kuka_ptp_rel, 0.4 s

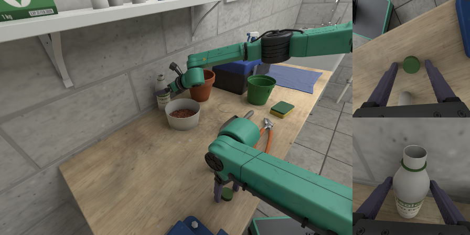R joints 73 43 -82 31 -146 29 63, 691 -522 109, 70 -54 -47, -62 -79 -1, 80. L joints 69 7 -82 54 -111 82 163, 481 -26 16, 1 0 -100, 90 43 1, 58. Torso joints 838. Camera 594 224 500, 4 -79 -61, -100 1 -8

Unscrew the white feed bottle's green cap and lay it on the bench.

R: PTP_REL {A1 1.04, A2 6.66, A3 -1.82, A4 13.80, A5 -3.78, A6 6.42, A7 6.53}
R: GRIP(80.0)
L: PTP_REL {A1 1.38, A2 0.79, A3 0.54, A4 2.11, A5 0.63, A6 1.82, A7 0.96}
L: GRIP(60.1)
